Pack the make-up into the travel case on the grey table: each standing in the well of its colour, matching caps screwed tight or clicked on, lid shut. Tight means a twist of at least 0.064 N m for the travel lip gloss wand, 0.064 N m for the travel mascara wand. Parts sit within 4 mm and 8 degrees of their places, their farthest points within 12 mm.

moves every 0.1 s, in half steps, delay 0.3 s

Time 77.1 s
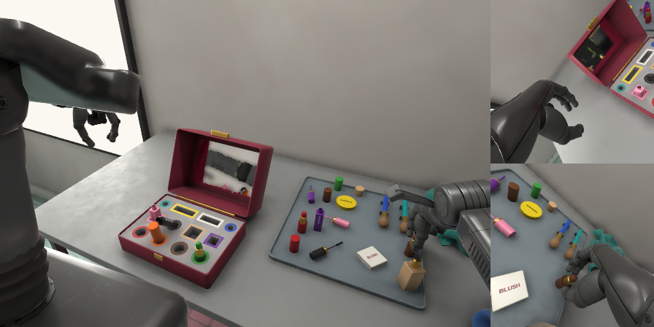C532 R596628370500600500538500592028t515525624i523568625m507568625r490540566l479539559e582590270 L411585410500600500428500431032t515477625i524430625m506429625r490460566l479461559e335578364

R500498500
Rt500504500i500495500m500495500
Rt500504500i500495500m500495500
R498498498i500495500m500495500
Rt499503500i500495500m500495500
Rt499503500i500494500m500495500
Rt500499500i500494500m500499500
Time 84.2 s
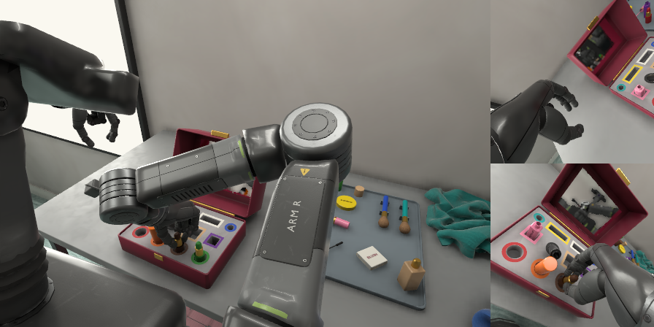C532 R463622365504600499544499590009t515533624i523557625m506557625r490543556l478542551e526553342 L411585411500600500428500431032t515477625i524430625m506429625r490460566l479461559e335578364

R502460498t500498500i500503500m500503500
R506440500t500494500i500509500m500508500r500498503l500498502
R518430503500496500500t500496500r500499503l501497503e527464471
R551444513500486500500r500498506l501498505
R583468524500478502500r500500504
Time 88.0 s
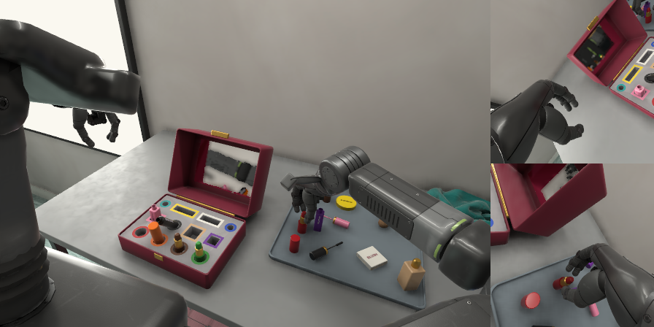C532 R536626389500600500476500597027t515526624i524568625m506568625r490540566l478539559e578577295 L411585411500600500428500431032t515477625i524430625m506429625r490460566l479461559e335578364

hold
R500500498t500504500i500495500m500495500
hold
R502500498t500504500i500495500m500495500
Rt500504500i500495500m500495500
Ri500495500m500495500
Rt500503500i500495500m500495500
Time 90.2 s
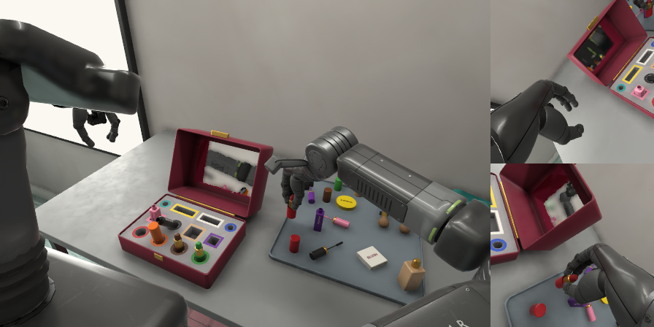C532 R526613388500600500476500597009t515534624i524557625m507557625r490540560l479540554e576570299 L411585411500600500428500431032t515477625i524430625m506429625r490460566l479461559e335578364

R407428487500498500500r499501499l500501499
R401436485500496500500e452444545
R397450485
R393464486500498500500r500501499
R389482486500496500500
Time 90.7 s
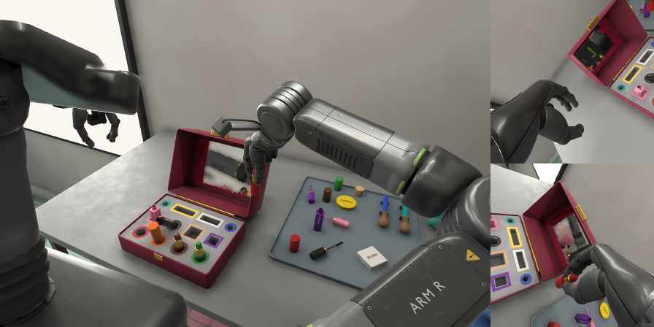C532 R503593385500600500474500597009t515534624i524557625m507557625r490541557l478541552e568558309 L411585411500600500428500431032t515477625i524430625m506429625r490460566l479461559e335578364

R389500486e433470554
R391518484500496500500e431476552
R395534483e428482550
R397544485500498500500
R399548485500498500500
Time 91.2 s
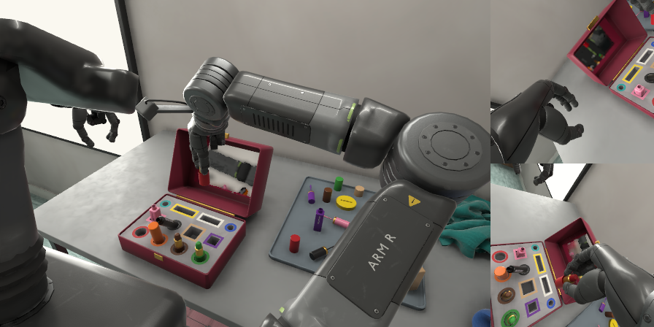C532 R474586382501600500471500596009t515534624i524557625m507557625r490542556l478542551e552547322 L411585411500600500428500431032t515477625i524430625m506429625r490460566l479461559e335578364

R401554485500496502500
R411558487
R435562489500498500500e438516535
R464566494e459520526
R488560497e481520517
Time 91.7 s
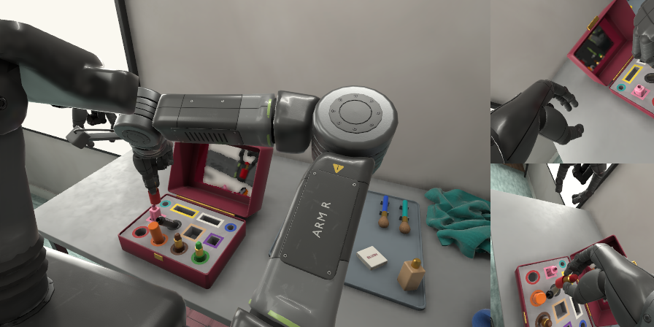C532 R447598378501600499469501595009t515534624i524557625m507557625r490542556l478542551e532545336 L411585411500600500428500431032t515477625i524430625m506429625r490460566l479461559e335578364

R500546496e493520512
R502524498e500516508
R502510496e498512506
Re500504502
hold
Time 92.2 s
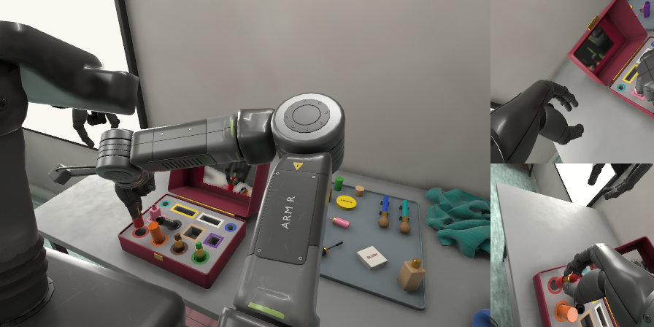C532 R438614377501600499468501595009t515534624i524557625m507557625r490542556l478542551e523549342 L411585411500600500428500431032t515477625i524430625m506429625r490460566l479461559e335578364

hold
hold
hold
hold
R502496498
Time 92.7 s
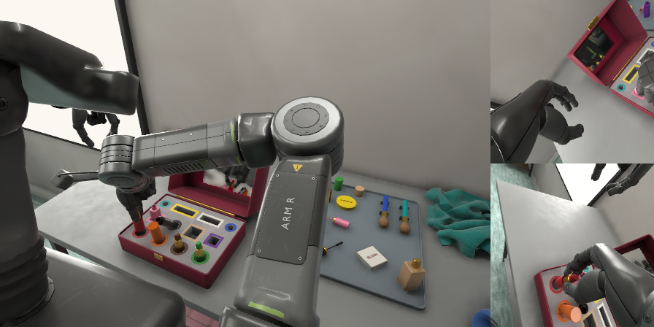C532 R438615377501600499468501595009t515534624i524557625m507557625r490542556l478542551e523550342 L411585411500600500428500431032t515477625i524430625m506429625r490460566l479461559e335578364

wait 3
R502504496502500500500
R502512494504500500500
R500514494
R500512498
R502514498
R502516498
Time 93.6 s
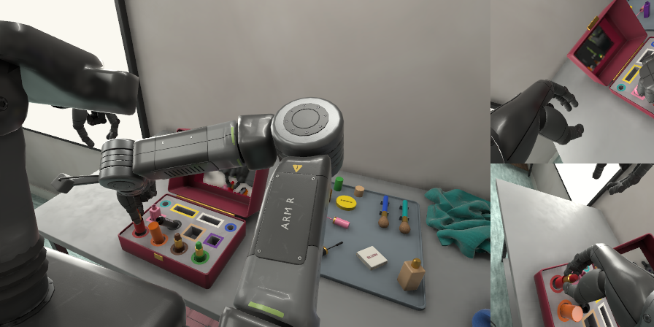C532 R438617377501600501468500595009t515534624i524557625m507557625r490542556l478542551e523551342 L411585411500600500428500431032t515477625i524430625m506429625r490460566l479461559e335578364

R502518496
R500518496
hold
R502502498
R502498498
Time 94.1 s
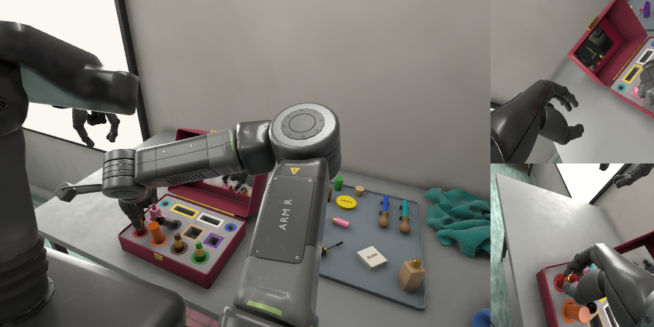C532 R438621377501600501468500595009t515534624i524557625m507557625r490542556l478542551e522553344 L411585411500600500428500431032t515477625i524430625m506429625r490460566l479461559e335578364

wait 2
R502500498t501505499i499497499m500497499
Rt499500500i500499500m500499500
Rt500499500i500501500m500501500
R500496498t500499500i500502500m500502500
R500486498t500498500i500503500m500503500
R500472498t500498500i500503500m500503500
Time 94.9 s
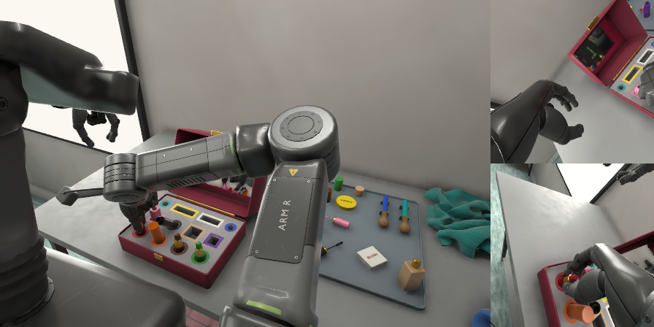C532 R438623377501600501468500595010t515533624i524558625m507558625r490542556l478542551e522554344 L411585411500600500428500431032t515477625i524430625m506429625r490460566l479461559e335578364

R502464498t500495500i500507500m500507500r500500503l500499501
R502462498t500497500r500499504l501497503e501478490
R502468498r500497505l501498505
R502474498t500499500r500499505
R502484498r500500504l500500502
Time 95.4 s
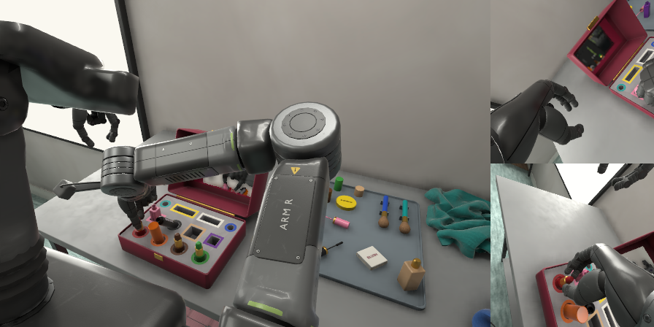C532 R438618377501600501468500595018t515529624i524562625m507562625r490542557l478541552e522552343 L411585411500600500428500431032t515477625i524430625m506429625r490460566l479461559e335578364

Rr500501503l500500502
Rr500500502
Rr500500502l500500502
hold
Rt500499501i499502501
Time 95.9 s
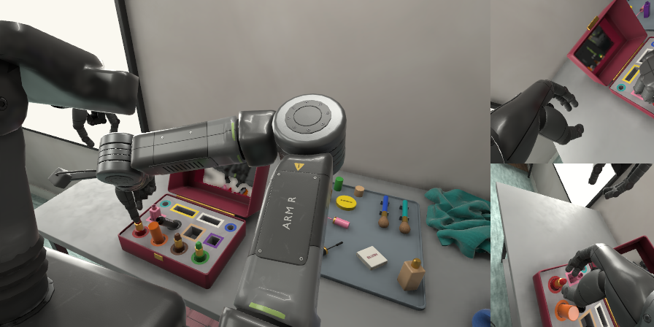C532 R438613377501600501468500595025t515527624i524566625m507566625r490541564l478539557e523549342 L411585411500600500428500431032t515477625i524430625m506429625r490460566l479461559e335578364

Rt500491502i499512503m499492494l501500501
Rt500477502i497525502m498479476
Rt500468499i495532498m499478460
Rt500471497i494526496m500487460
Rt500482496i495515496m501498475
Ri496505498m501500489
Rm501501496
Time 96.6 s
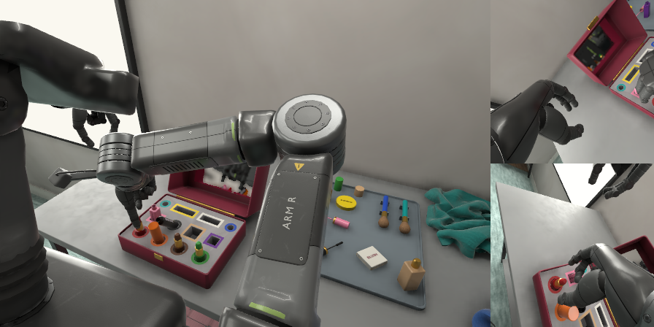C532 R438613377501600501468500595048t515506627i521591628m505546601r490541566l479539559e523549342 L411585411500600500428500431032t515477625i524430625m506429625r490460566l479461559e335578364

Rt500499500i499500500
hold
hold
hold
R500480498t500510502i500495502 L516494491504500496500t500498500i500501500
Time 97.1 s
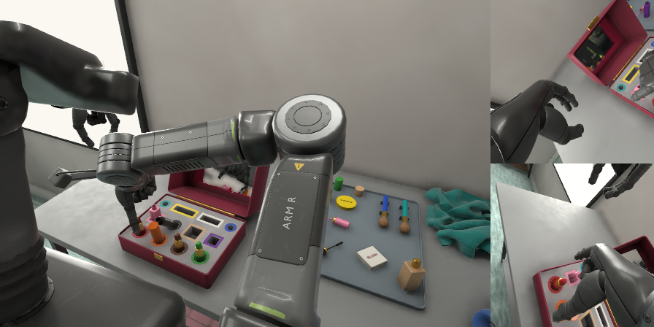C532 R438613377501600501468500595072t515488623i515606624m507544574r490541566l479539559e523549342 L411585411500600500428500431032t515477625i524430625m506429625r490460566l479461559e335578364

R504464494t500512502i500490502 L533492484506502494500t500494499i500503500m500502500r500500499l500500499
R525462481500498500500t500513501i500489501 L551488477507506490500t500497500r500499500l500501500
R548474463t500510500i500488500 L565484473509508487500t500497500r500499500
R571492448500496500500t500501500i500498500e570492464 L578482468511508485500t500494499i499503499m500503499r500500499l500500499
R587506437500494500500t500499500i500499500e586498453 L590480463511510483500t500501500i500501500m500502500r500500501l500499500
R597512433500494500500t500499500i500499500e597510445 L596480459513512481500t500502500
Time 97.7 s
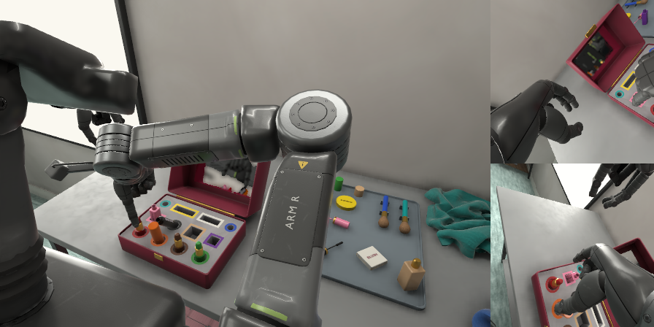C532 R439608375502600501467500595055t515499625i515595626m507544574r490541566l479539559e525547340 L417584408504600503427505432026t515473624i524432625m506431625r490460565l479461559e336578365

R599514437498494502500t500506500i500493500m500500499r500500499e601520435 L598480459513512479500r500500501l500500501
R604512455498494500500t500511500i500490500m500500497r500500497l500500498 L598480461513510479500
R611512474498494500500t500501500i500499500m499500500r500499500l500500501 L598478461513510479500e548494534
R612512496498494500500t500500499i500499500r500500501l500500501 L598478459515512479500
R613510510500494500500t500497500i500504500 L598480459515512479500
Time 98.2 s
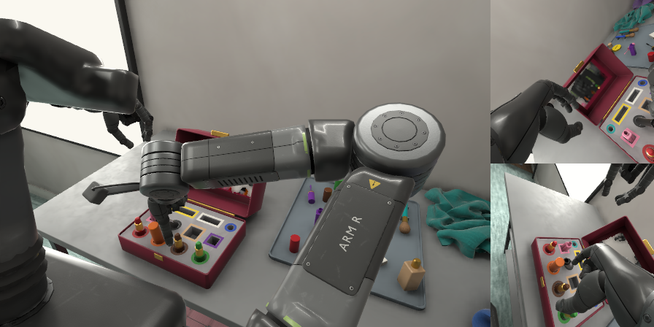C532 R461609361501600501463499593049t515503625i515589626m507544574r490541566l479539559e548548327 L440580400520597513423523440025t515473624i524434625m506433625r490459566l478461559e344578372

R612510526500496500500t500499500m500500501 L596482459513510481500
R610508538500496500500 L596482461513510481500
R605508547e533534440 L594480463513510481500
R601506551500496498500e522526455 L586482465513510481500e569500524
R599504557500496498500e515524471 L574484468511510483500
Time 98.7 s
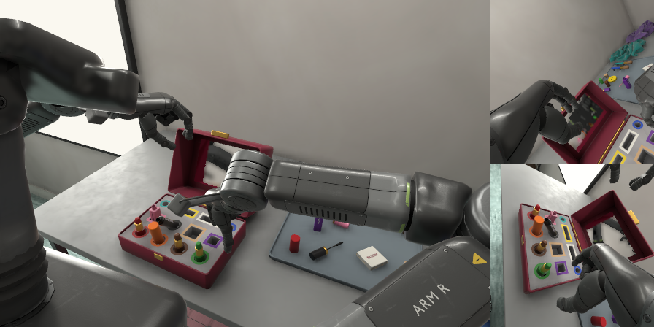C532 R490613361500600501459499591045t515506625i515587626m506544574r490540566l479539560e571561303 L466575391538590521424544452025t515473624i524434625m506433625r490460566l478461560e359577382

R597504559500496500500e509520484 L559488475509508485500
R593504563 L541492482505504490500
R594506565502498498500 L527494487504502494500
R590504567502496498500 L514494493502502496500
R590504567 L502496496
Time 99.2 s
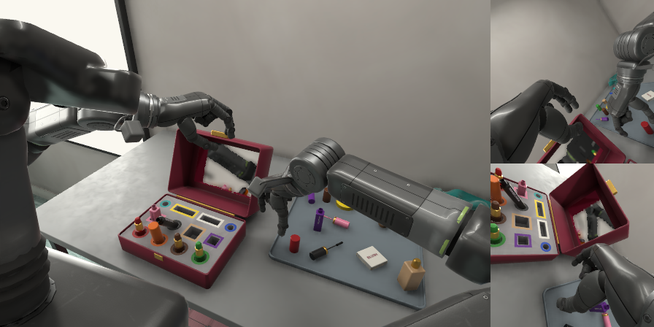C532 R517615375500600500456500590045t515506625i515588626m506544574r490540566l479539560e577568293 L488570383553581526428559464025t515473624i524434625m506433625r490460566l478461560e377577388

R592504567
R592502567500496498500e484508545
R592502567e479506555
R592502567502498500500e475510559
R592504567502498500500
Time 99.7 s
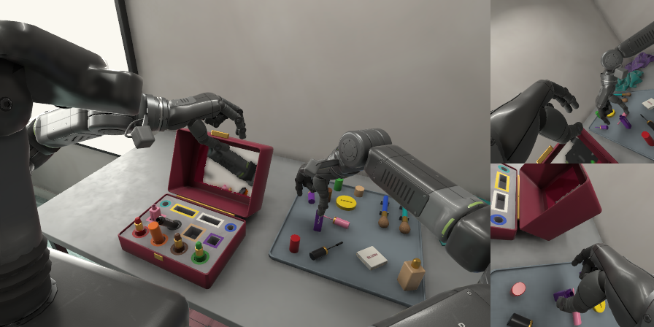C532 R541617393500600500454500589045t515506625i515588626m506544574r490540566l479539560e576573298 L493570381555579527429562466025t515473624i524434625m506433625r490460566l478461560e381577388

R585506564
R567514551502498498500
R548522534
R525526517
R508526506
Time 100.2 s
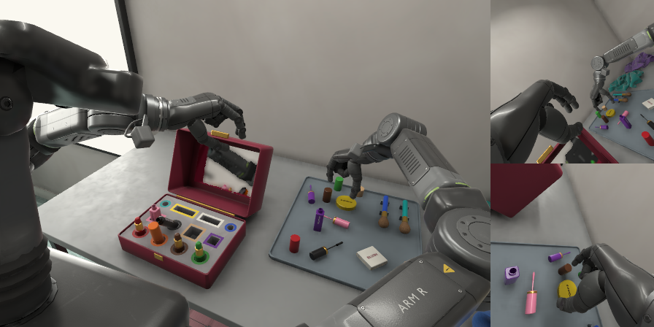C532 R565619410499600500451500587045t515506625i515588626m506544574r490540566l479539560e569576314 L493570381555579527429562466025t515473624i524434625m506433625r490460566l478461560e381577388

R500516498500500498500
hold
hold
hold
hold
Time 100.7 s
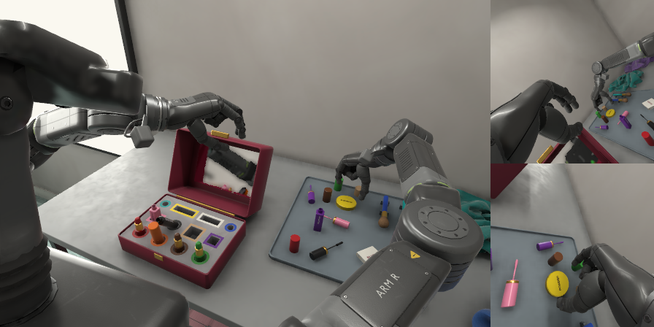C532 R572625415500600500451500587045t515506625i515588626m506544574r490540566l479539560e564580322 L493570381556579527429562466025t515473624i524434625m506433625r490460566l478461560e381577388

hold
R494496498 L494498500
hold
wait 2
R496512498
R496526498
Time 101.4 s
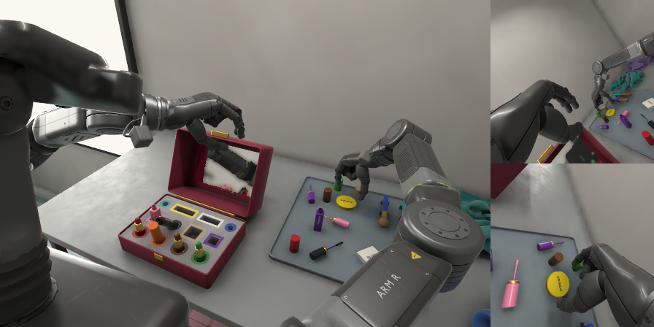C532 R571625415500600500451500587045t515506625i515588626m506544574r490540566l479539560e564580321 L492570381556579527429562466025t515473624i524434625m506433625r490460566l478461560e380577388

R498538498
R498538498
R498534498
R496524498
R498512498e496502504
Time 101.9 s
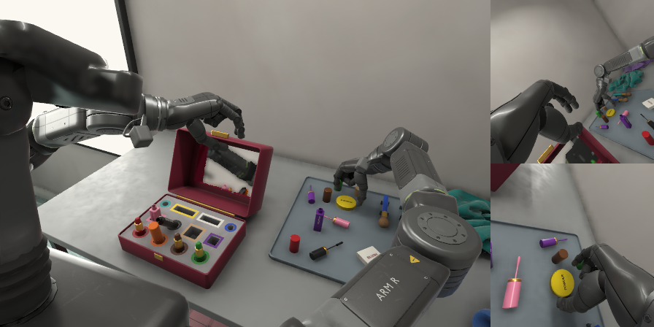C532 R571631415500600500451500587045t515506625i515588626m506544574r490540566l479539560e564582321 L492570381556579527429562466025t515473624i524434625m506433625r490460566l478461560e380578388

hold
hold
hold
hold
R496498498t500503500i500496500
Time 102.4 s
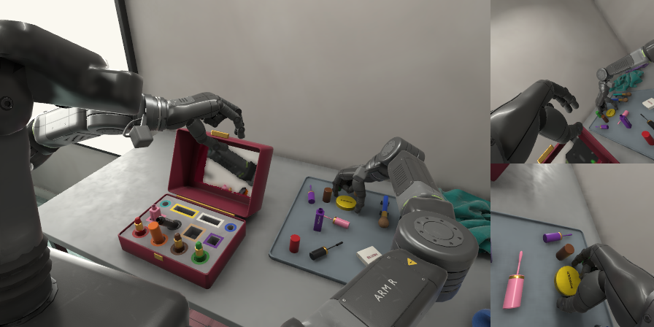C532 R571636415500600500451500587045t515506625i515588626m506544574r490540566l479539560e564585321 L492570381556579527429562466025t515473624i524434625m506433625r490460566l478461560e380577388

R496500498
hold
Rt500503500i500496500
hold
Rt500503500i500496500
Rt500503500i500496500
Rt500503500i500495500
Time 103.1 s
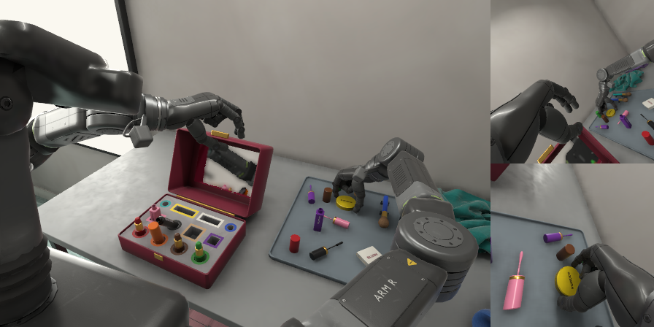C532 R571636415500600500451500587040t515509625i515583626m506544574r490540566l479539560e564585321 L492570381556579527429562466025t515473624i524434625m506433625r490460566l478461560e380577388

Rt500503500i500495500
Rt500499500i500499500
Rt500504499i500496499m500500499l500500499
Rt500509499i500491499m500500497r500500497l500500497
Rt501512499i501489499l501500497
R498488498i501489499m500500497r500500497 L502504496
R498474498t500513499i501487498m500500497r500500497l501501497 L512514493
R498454498m500500497 L525526489
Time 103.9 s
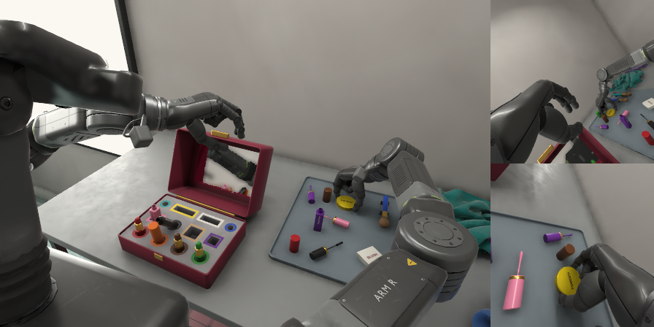C532 R571636415500600500451500587033t515513624i515578625m506544573r490540565l478539559e564585321 L492570381556579527429562466025t515473624i524434625m506433625r490460566l478461560e380578388

R496436496500500502500m500500497r500500497 L537536484
R483428487496500508500t501513498m500500497r500500497l500500498 L545546482
R462432472491502516500 L551552479
R444444459485502525500m501500497r500501497l500500498e513476477 L551554479
R435454451484502531500 L545546482
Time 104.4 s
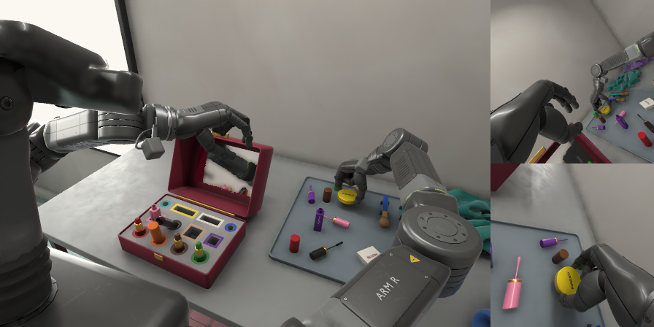C532 R571628415499600500451500587032t515513625i515577625m506544568r490540561l479540555e565581321 L497575379555579527429562466025t515473624i524434625m506433625r490460566l478461560e385580389

R431464448484502533500t501512499m500500497l500501499 L533534486
R427468448482502533500 L523526489
R429470450482502533500m500501499r499501499l500501499 L514514493e514506499
R429468450482502533500
R429470448482504533500e517504471 L498498498
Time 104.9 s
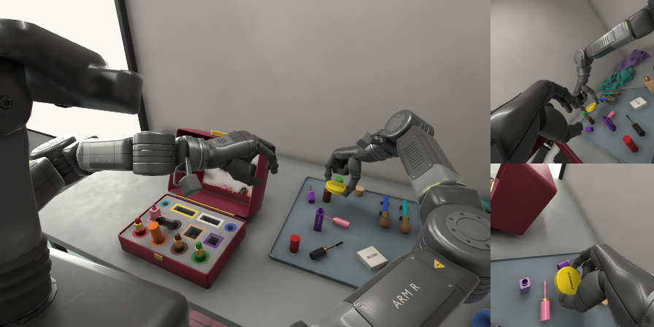C532 R557615405478597489452499588032t515513624i515577625m507544564r490541557l479540552e569577314 L510588375555579527429561466025t515473624i524434625m506433625r490460566l478461560e398589390

R429470448484504533500e517504471
R431470449484502533500e514508469
R433472451484502533500e513512475
R442476459485502529500
R450480465487502523500
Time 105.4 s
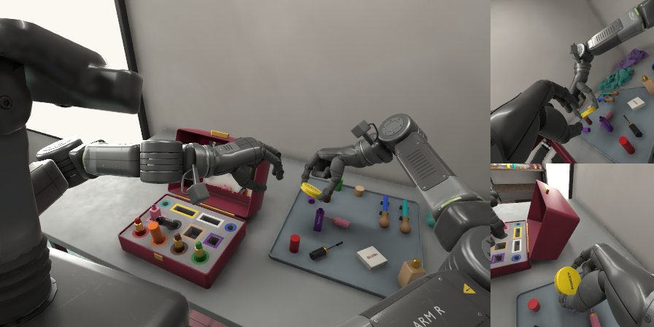C532 R538607391451584476455500589033t515513624i515577625m507545563r490542556l478541551e574578305 L512590374556579527429562466025t515473624i524434625m506433625r490460566l478461560e400589389

R460484472491500518500
R471486479493500514500
R483490487
R492494494498500502500
R496498498
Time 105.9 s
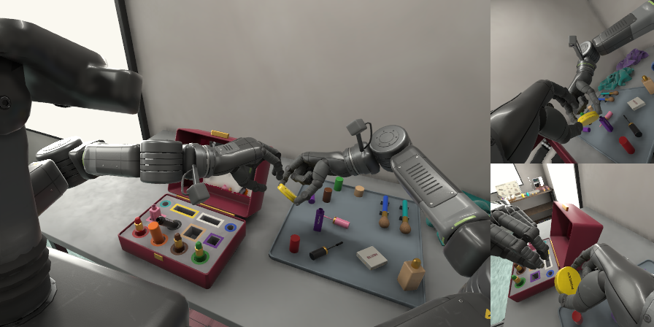C532 R524601381433566467456500590033t515513624i515577625m507545563r490542556l478541551e577580299 L512590374556579527429562466025t515473624i524434625m506433625r490460566l478461560e400589389

hold
hold
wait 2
L504508502502500496500
L510520505504500494500
L516530507
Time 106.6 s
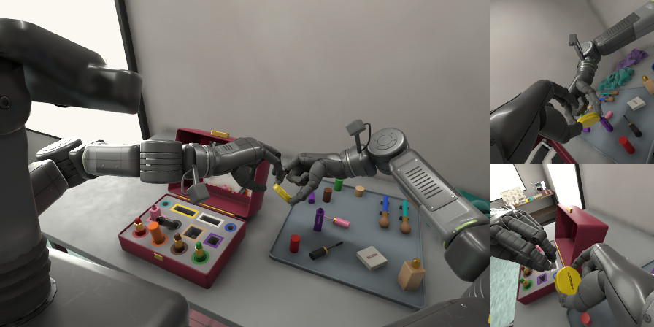C532 R522601379431563466456500590033t515513624i515577625m507545563r490542556l478541551e577581298 L512590374555579527429562466025t515473624i524434625m506433625r490460566l478461560e400589389

L518530509
L518524507500500498500
L512518505
L504508502
hold
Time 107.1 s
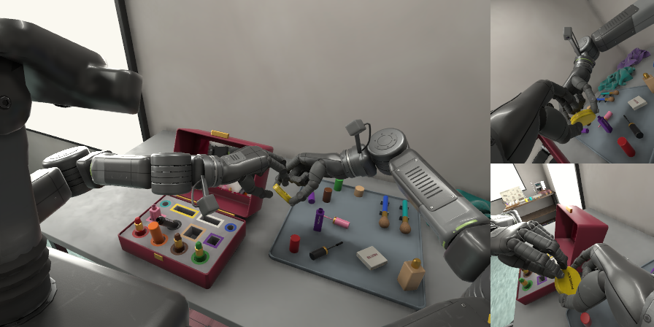C532 R522601379431563466456500590033t515513624i515577625m507545563r490542556l478541551e577581298 L516596376558577528431564467025t515473624i524434625m506433625r490460566l478461560e401595389

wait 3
L500498500t500495500i500505500m500505500
hold
Lt500495500i500506500m500505500
Lt500496500i500506500m500505500
L498498498t500496500i500506500m500505500
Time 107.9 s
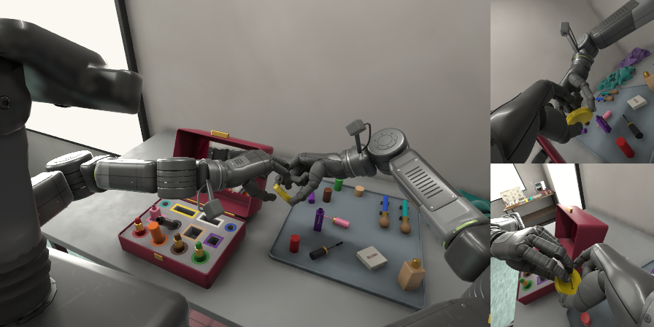C532 R522601379431563466456500590033t515513624i515577625m507545563r490542556l478541551e577581298 L517598377558577528431564466023t515472624i524435626m506434625r490460566l478461560e403597388

Lt500496500i500506500m500505500
Lt500501500i500501500m500503500
Lt500495499i499503499m500502499r500500499
Lt501490497i499505498m500503498r500500497l501500498
Lt501486495i499506497m500504497
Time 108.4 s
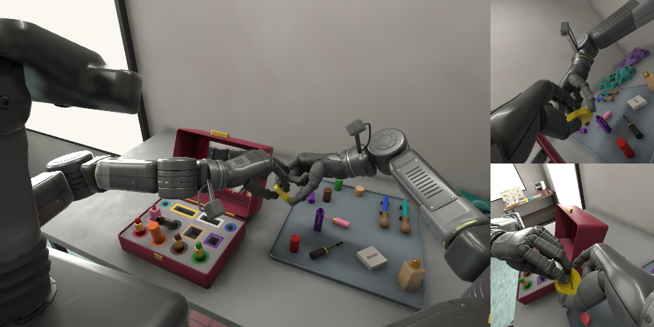C532 R522601379431564466456500590033t515513624i515577625m507545563r490542556l478541551e577581298 L517598377558577528431564466010t515467625i524442626m506442626r490460566l478461560e403597388

Lt501487496r500500497l501500497
Rt501507499i501494499 Li498508498m499506498r500500497
R496498498t499500500i500501500 Li498508498r500500497l501500497
Rt500499500 Lr500500497
Rt500498500i500501500
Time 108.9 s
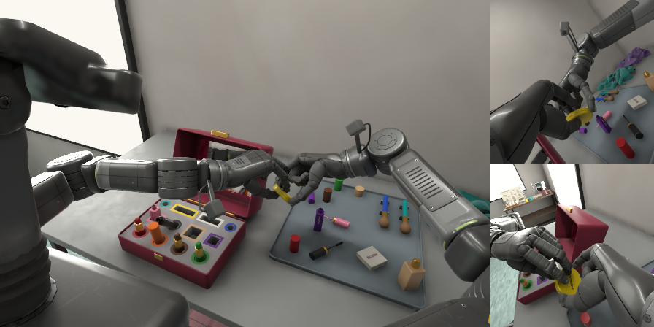C532 R522601379431563466456500590033t515513624i515577625m507545563r490542556l478541551e577581298 L518598377558577528431564466009t515466624i524442625m507442625r490460563l479461557e403597388

R504492502t501498500i500502500 Lr500499497l500500498
R516482507t501497500i500503500
R529476511502500498500t500493500i500509500m500499504r500500503l500500502
R541476512504500494500t500495500m500500506r500499504l500499503 Lr499499498l500499498
R542492504507500486500m500500506r501497505l501498506 L490498501498498502500
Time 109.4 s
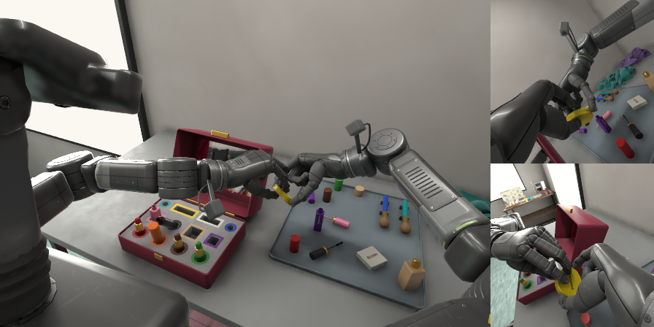C532 R522600379431563466456500590037t514511624i515579625m507545563r490542556l478541551e577581298 L518598377558577528431564466009t515466624i524443626m506443626r490460559l479461554e403597388

R538518490513500475500t501500500m500500506r500499506e507488480 L478502505496494504500
R529542476516498469500m500499505l500500503 L464504510492490508500r500499499l500499499e482486505
R525552471516498467500r500501503l500500502 L453508516489484513500e474480505
R521552473516498467500r500500502l500500502 L441508519485480517500
R523556473516498465500m500500501 L429514524481478519500
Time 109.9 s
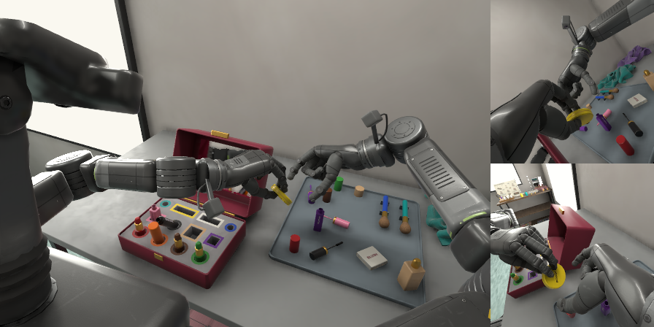C532 R532599381437571470457500590046t515505624i515588625m507544570r490540562l479539557e577578298 L516598378556578528431563464009t515466624i524443626m506443626r490458556l479460551e402597388

R521554473516498467500 L423516526479476521500
R521550473516498469500 L421516530479474521500
R519546475515498471500 L419514528479474523500e460476500
R515538479511500475500 L419514528479476523500e458476500
R509528485509500482500 L419516528479476523500e460480498
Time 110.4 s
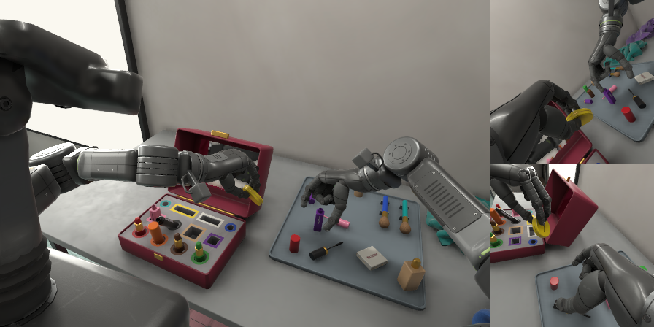C532 R539614375461590481455500589046t515505624i515588625m507544574r490540566l478539559e580579287 L500602383540589524431546444009t515466624i524443626m506443626r490458556l478459551e393593389

R505520490507498488500 L421518530479474523500e462488498
R504510494504498492500 L423516530479474521500e466488494
R502504496 L423516528479476521500e466490494
L429514526481478519500
R498498498 L441514521485482517500
